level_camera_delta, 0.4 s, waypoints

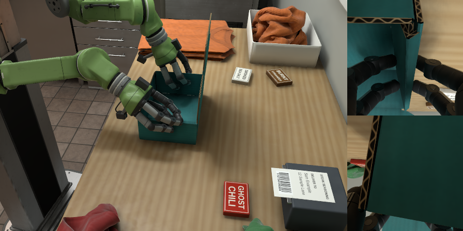R -2 546 648, 81 48 -34, 32 13 94, 4, tips 18 -3 144, 18 17 143, -18 3 147, -18 -6 149. L 29 568 874, 48 87 -8, 16 0 99, 16, tips 19 14 142, 18 -17 142, -18 -14 142, -18 15 143. Base. Camera 613, 0 63 78, 100 0 0

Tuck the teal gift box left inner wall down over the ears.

R499508498500500502496t500513493i501482493m500469479r500535478 L501481500494500460484t500499500i500505498m500500500r500500500 B500500500
